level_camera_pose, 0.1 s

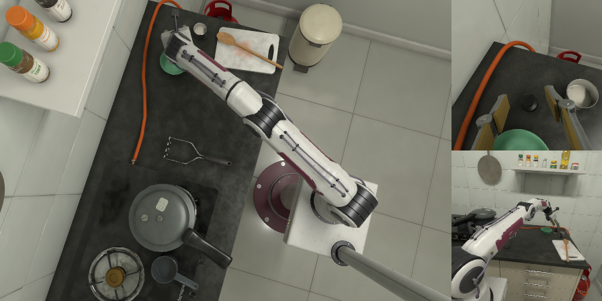R -195 1100 593, -17 77 62, 96 -1 28, 60. Camera 2031, 0 99 12, 100 0 0
R451775398483577562596499528060

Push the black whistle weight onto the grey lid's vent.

R451779399483577562596499528060
